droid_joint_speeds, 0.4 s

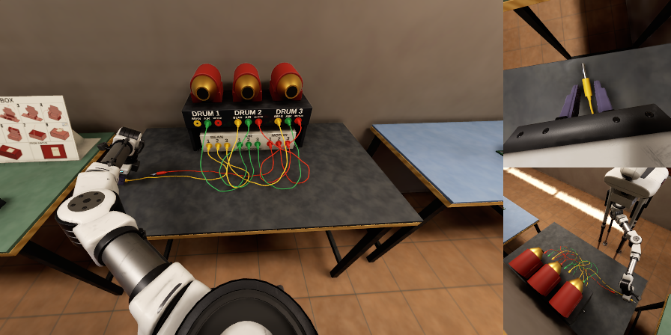R joints -59 91 102 49 -69 -80 -88, 792 499 819, -4 49 -87, 100 7 -1, 27. Torso joints 577. Base. Head -4 44. Camera 252 -5 1373, 72 -5 -69, -6 -100 0

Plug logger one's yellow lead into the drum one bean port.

[0.00, -0.01, 0.00, -0.02, 0.00, 0.01, 0.01, 0.76, 0.000, 0.000, 0.000, 0.000, 0.00, 0.00]
